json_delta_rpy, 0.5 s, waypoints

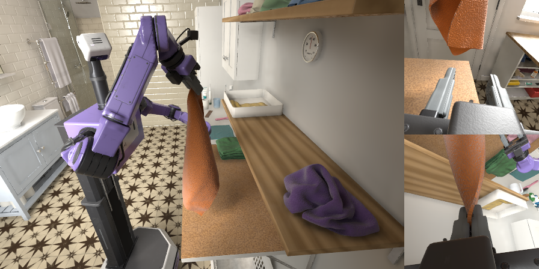R 495 -180 1465, 37 50 -78, -84 55 -5, 7. L 455 17 1081, -3 -98 -18, -100 3 0, 46. Base. Camera 597 -817 1647, -12 87 -47, 99 12 -3

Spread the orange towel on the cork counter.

{"right": {"position": {"x": -1.1, "y": 1.0, "z": -0.3}, "rotation": {"roll": 0.0, "pitch": 0.0, "yaw": 17.5}, "grip": 0.04}, "left": {"position": {"x": 5.7, "y": -15.1, "z": 5.0}, "rotation": {"roll": 0.3, "pitch": -0.3, "yaw": -3.1}}, "base": {"forward": 0.1, "left": 0.0, "turn_left": 0.0}}
